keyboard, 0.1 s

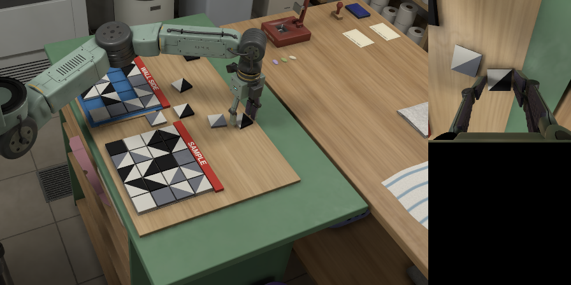R 162 1042 1166, 0 100 0, 81 0 59, 56. Base. Camera 1081, 5 70 71, 100 -8 0

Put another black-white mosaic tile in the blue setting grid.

-
